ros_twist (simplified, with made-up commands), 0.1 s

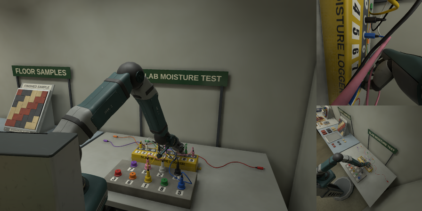R 608 -369 71, 17 -71 -68, 98 19 4, 16, tips 17 25 107, 17 69 108, 6 43 74. Base. Camera -420 -315 597, 96 9 -25, 9 -100 0

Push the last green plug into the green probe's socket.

twist: {linear: {x: 0.034, y: 0.062, z: 0.215}, angular: {x: 0.25, y: -0.01, z: -0.14}}
gripper: {position: 0.016}
thumb: {thumb_x: 0.000, thumb_y: 0.000, thumb_z: 0.000}
index: {index_x: 0.000, index_y: 0.000, index_z: 0.000}
middle: {middle_x: 0.000, middle_y: 0.000, middle_z: 0.000}
cmd_vel: {linear: {x: 0.000, y: 0.000}, angular: {z: 0.00}}
